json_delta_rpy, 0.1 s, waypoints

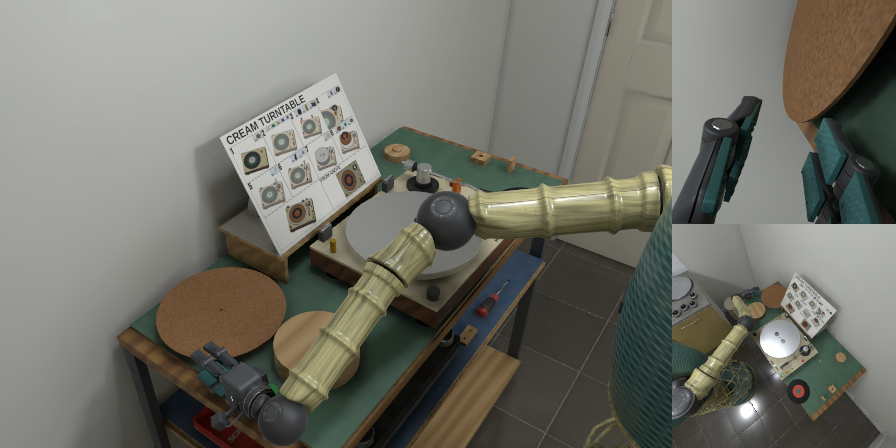R 865 351 62, 96 -22 -15, -15 4 -99, 44. Base. Camera 190 917 1042, 43 -67 -60, -84 -53 -1

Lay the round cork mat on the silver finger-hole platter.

{"arm": {"position": {"x": 18.9, "y": -7.0, "z": -6.3}}, "base": {"forward": 0.8, "left": 0.0, "turn_left": 0.0}}
